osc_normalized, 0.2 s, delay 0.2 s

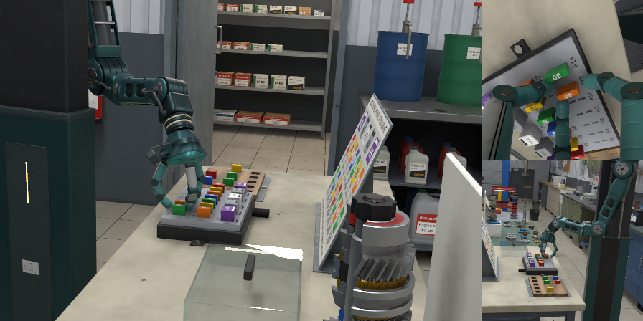R -137 -385 64, 2 -7 -100, 72 69 -4, 35, tips 0 -20 151, 33 19 150, -16 9 152. Base. Camera -1278 -896 480, 92 31 -25, 33 -94 5

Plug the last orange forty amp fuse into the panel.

[0.000, 0.000, 0.000, 0.000, 0.000, 0.000, 0.67, 0.000, 0.027, -0.006, 0.000, 0.000, 0.000, 0.000, 0.000, 0.000, 0.000, 0.000, 0.000]
